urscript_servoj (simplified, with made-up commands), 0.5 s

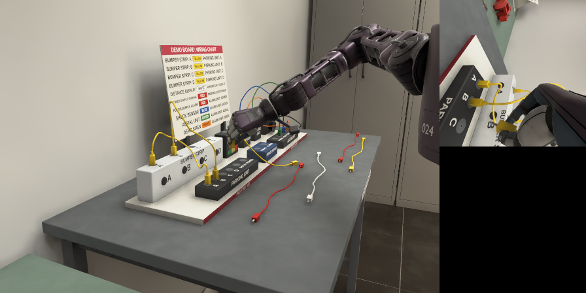R joints 44 105 -73 125 2 -24 42, 413 -426 146, 47 -50 -73, 80 58 12, 3, tips 14 28 104, 14 48 105, 6 38 53, -8 36 47, -18 35 42. Torso joints 672. Base. Camera 512 549 396, -6 -96 -26, -100 7 -1
servoj([0.7638, 1.8273, -1.2816, 2.1818, 0.0341, -0.4107, 0.7361])
rq_move(246)
set_thumb([0.014, 0.028, 0.104])
set_index([0.014, 0.048, 0.105])
set_middle([0.006, 0.038, 0.053])
set_ring([-0.008, 0.036, 0.047])
set_little([-0.018, 0.035, 0.042])
set_torso([0.672])
set_base([0.000, 0.000, 0.0000])

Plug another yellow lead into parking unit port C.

servoj([0.8241, 1.6948, -1.4474, 2.0054, -0.3553, -0.3761, 0.7881])
rq_move(255)
set_thumb([0.015, 0.040, 0.100])
set_index([0.015, 0.037, 0.101])
set_base([0.000, 0.000, -0.0001])
